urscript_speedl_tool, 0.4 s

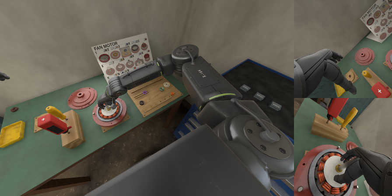R -223 486 296, 0 100 0, -99 0 12, 44, tips 13 10 105, 20 67 105, 6 67 105, -8 34 55, -18 33 50. L -444 215 202, 0 100 0, 46 0 -89, 81, tips 13 10 103, 18 -89 104, 3 -90 105, -11 -90 102, -24 -88 86. Base. Camera 563, 0 80 60, 100 0 0

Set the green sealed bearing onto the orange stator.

speedl(in_tool([0.000, 0.000, -0.130, 0.00, 0.00, 0.00]), a=5) # right
rq_move(117) # right
set_thumb([0.000, 0.000, 0.000]) # right
set_index([0.000, 0.000, 0.000]) # right
set_middle([0.000, 0.000, 0.000]) # right
set_ring([0.000, 0.000, 0.000]) # right
set_little([0.000, 0.000, 0.000]) # right
speedl(in_tool([0.000, 0.000, 0.000, 0.00, 0.00, 0.00]), a=5) # left
rq_move(0) # left
set_thumb([0.000, 0.000, 0.000]) # left
set_index([0.000, 0.000, 0.000]) # left
set_middle([0.000, 0.000, 0.000]) # left
set_ring([0.000, 0.000, 0.000]) # left
set_little([0.000, 0.000, 0.000]) # left
set_base([0.000, 0.000, 0.000])
